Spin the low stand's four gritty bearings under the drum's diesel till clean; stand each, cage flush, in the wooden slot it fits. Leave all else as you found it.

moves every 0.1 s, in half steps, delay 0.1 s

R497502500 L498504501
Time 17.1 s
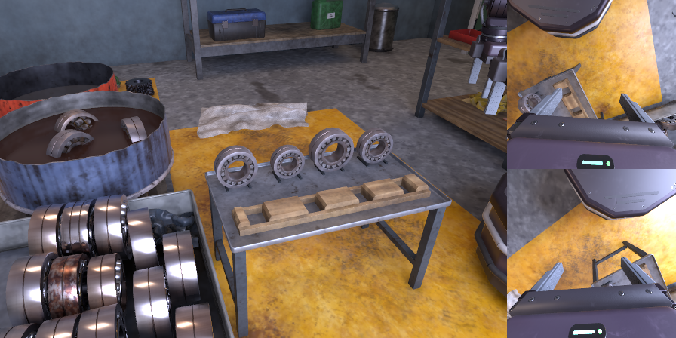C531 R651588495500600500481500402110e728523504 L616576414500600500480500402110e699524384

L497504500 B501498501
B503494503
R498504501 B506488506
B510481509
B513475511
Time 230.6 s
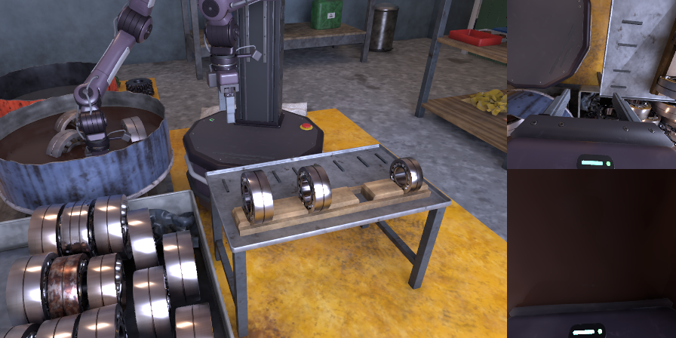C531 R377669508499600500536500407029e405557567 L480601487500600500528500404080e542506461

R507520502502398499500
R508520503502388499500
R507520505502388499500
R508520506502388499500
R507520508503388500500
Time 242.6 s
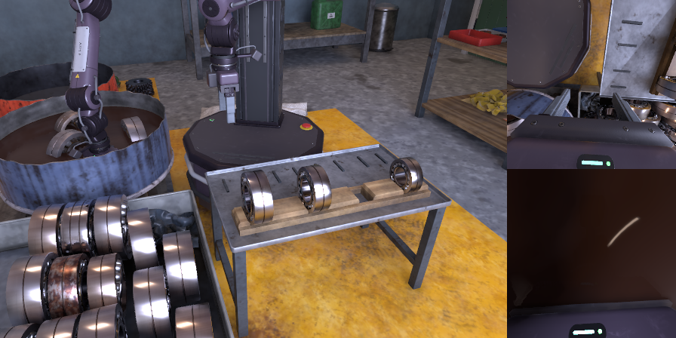C531 R378669507501600500404501529029e380536546 L480601487500600500528500404080e542506461

R499518511500456503500
hold
hold
hold
R499518511500544503500
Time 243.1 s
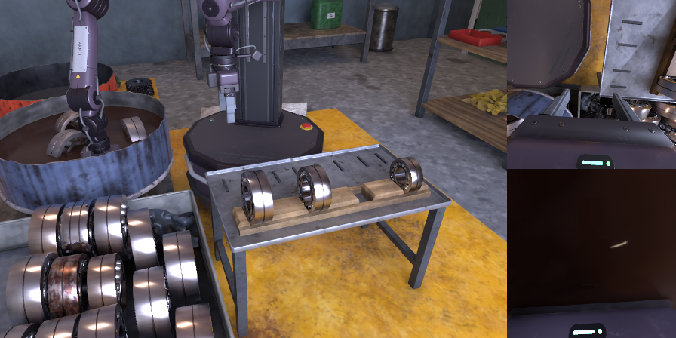C531 R378669507501600500401501490029e380535544 L480601487500600500528500404080e542506461

R499518511500590503500
R499518511500608503500
R501518510500612503500
R501518510500612503500
R501518510500612503500
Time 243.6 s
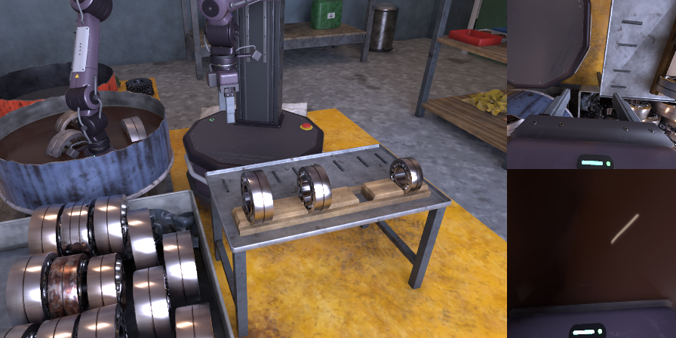C531 R378669507501600500426501567029e381538550 L480601487500600500528500404080e542506461

R501518510501612502500
R501518510501612502500
R501518510501612502500
R501518510501614502500
R501518510501614502500e519520515
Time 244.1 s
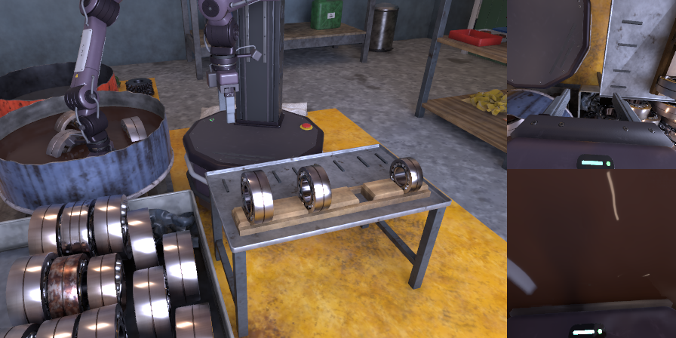C531 R378669507500600499521500598029e385543556 L480601487500600500528500404080e542506461

R501518510501612502500
R501518510501612502500
R501518510500612500500
R501518510500612500500
R501518510500612500500
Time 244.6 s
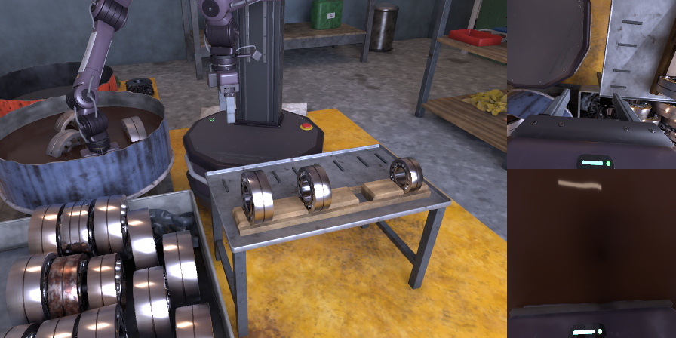C531 R378669507500600499591500541029e389547560 L480601487500600500528500404080e542506461

R501518510500612500500
R501518510500614500500
R501518510500614500500
R501518510500612500500
R504518510500612500500
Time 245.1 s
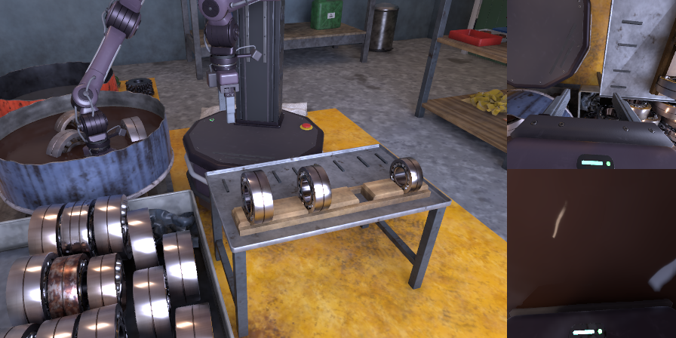C531 R378669507500600500581500441029e397553564 L480601487500600500528500404080e542506461

R504518510500598500500
R504518510500520500500
R504518510500436500500
R504518510500398500500
R504518510500390500500
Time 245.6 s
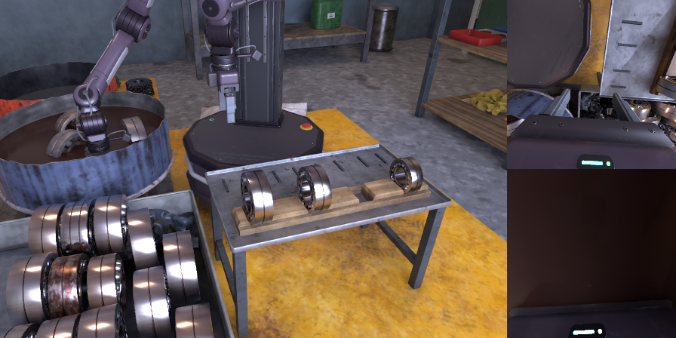C531 R378669507500600500562500422029e399554565 L480601487500600500528500404080e542506461

R504518510500388500500
R504518510500388500500
R504518510500388500500
R504518510500386500500
R505518509500388500500
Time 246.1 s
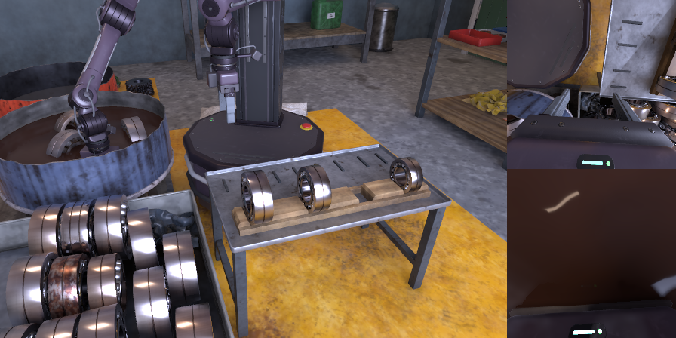C531 R377669507500600500599500514029e390548560 L480601487500600500528500404080e542506461

R506518510501388502500
R506518510501386502500
R505518512501386502500
R504518510501388502500
R504518510501388502500
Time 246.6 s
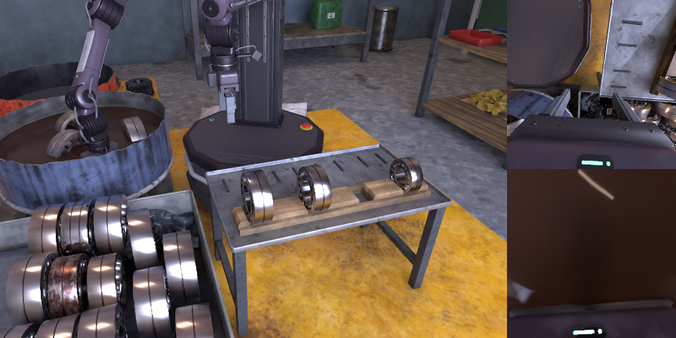C531 R378669507500600499547501588029e386544556 L480601487500600500528500404080e542506461

R503518513501388502500
R503518513501386502500
R502518511501386502500
R502518511501388502500
R502518511501388502500
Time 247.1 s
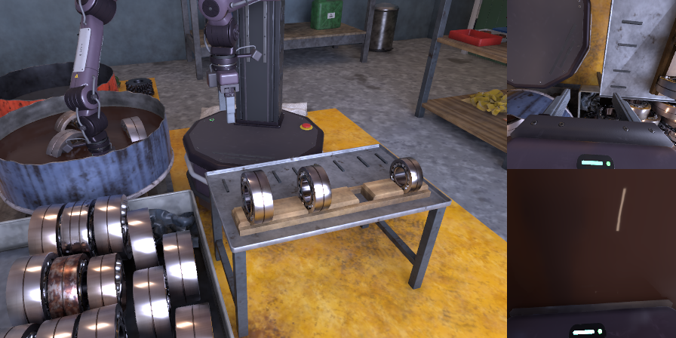C531 R378669506501600500439501579029e381538549 L480601487500600500528500404080e542506461

R501518513501386502500
R501518513500388503500
R501518513500396503500
R501518513500434503500
R499518511500474503500
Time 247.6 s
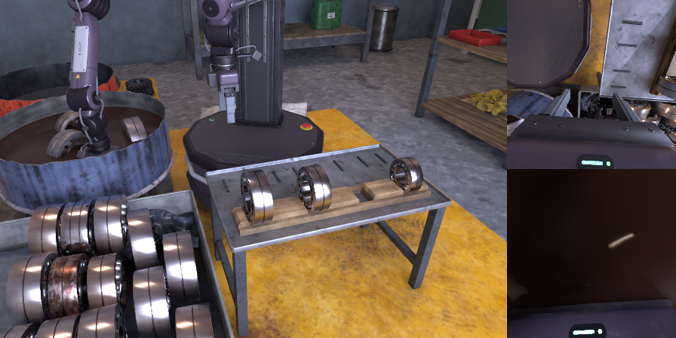C531 R378669506501600500400501494029e380535544 L480601487500600500528500404080e542506461

hold
R498518513
hold
R498518513500520503500
R498518513500564503500
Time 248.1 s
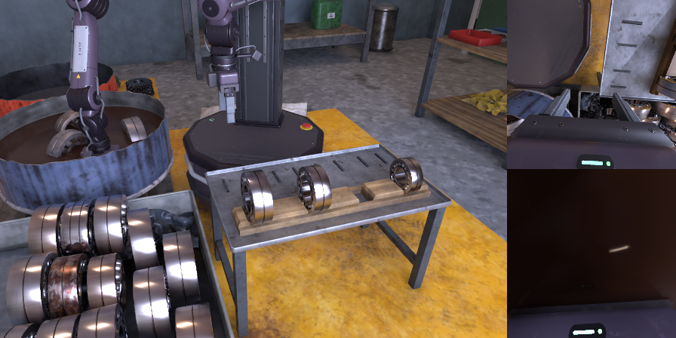C531 R378669507501600500400501491029e380535544 L480601487500600500528500404080e542506461

R499518511500598503500
R501518510501610502500
R501518510501612502500
R502518511501612502500e512516516
R504518510501612502500
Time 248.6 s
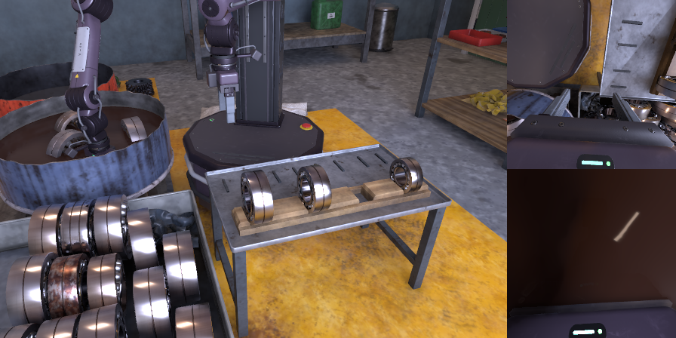C531 R378669507500600500432501574029e381538550 L480601487500600500528500404080e542506461

R504518510501612502500
R504518510501612502500
R504518510500612500500
R502518509500612500500
R504518507500612500500
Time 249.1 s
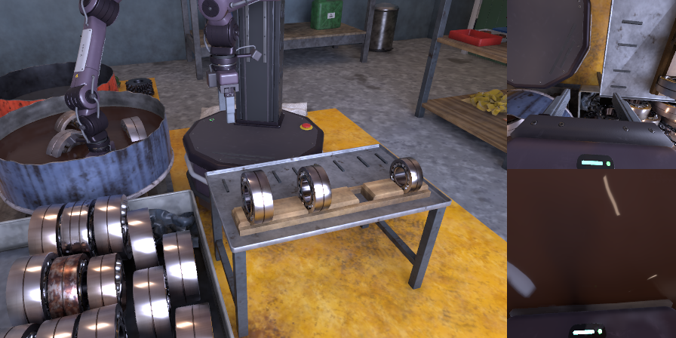C531 R378669507500600500519500598029e384542554 L480601487500600500528500404080e542506461

R504518507500612500500
R504518507500612500500
R504518507500612500500
R502518506500612500500
R502518506500612500500
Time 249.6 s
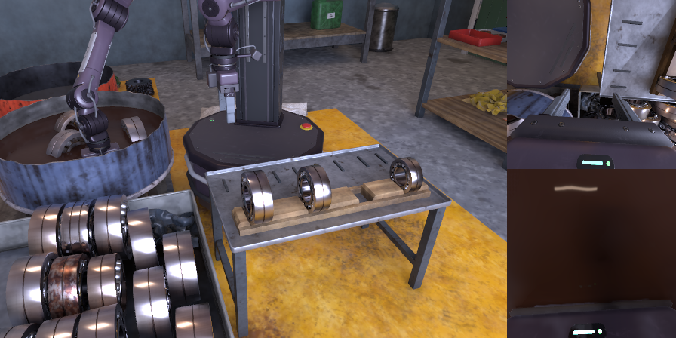C531 R378669507500600500597500523029e390548561 L480601487500600500528500404080e542506461

R501518507500612500500
R502518509500612500500
R502518509500614500500
R502518509500614500500
R505518509498612501500
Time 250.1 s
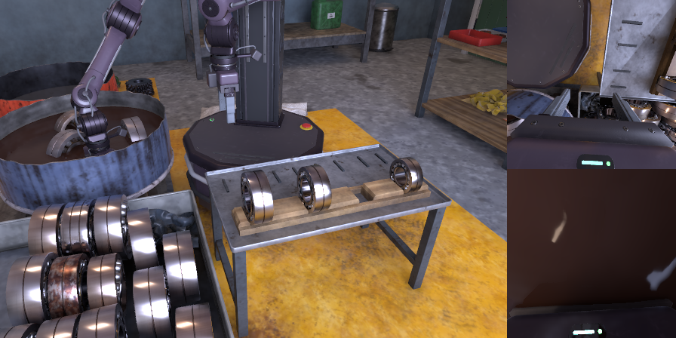C531 R377669507500600500569500427029e400555565 L480601487500600500528500404080e542506461

R504518510498570501500
R505518506500484500500
R504518505500418500500
R505518506500392500500
R505518506500388500500
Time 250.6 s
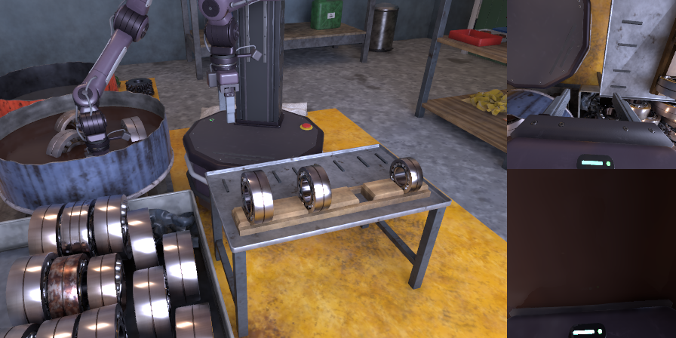C531 R377669507500600500561500420029e400555565 L480601487500600500528500404080e542506461

R505518506500388500500
R507518508500388500500
R505518509500388500500
R505518509500388500500
R505518509500388500500
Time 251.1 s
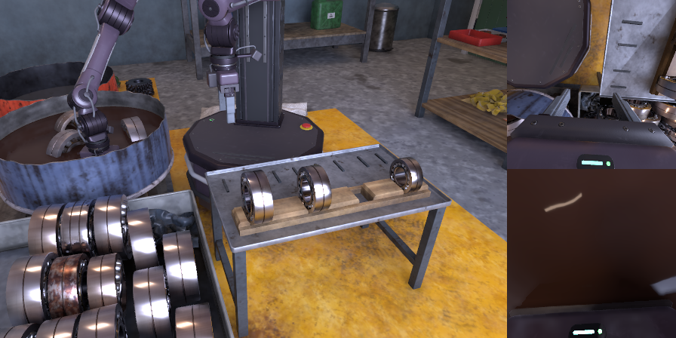C531 R377669507500600500597500522029e389547560 L480601487500600500528500404080e542506461

R506518510500388500500
R506518510500386500500
R506518510500388500500
R506518510501388502500
R506518510501386502500
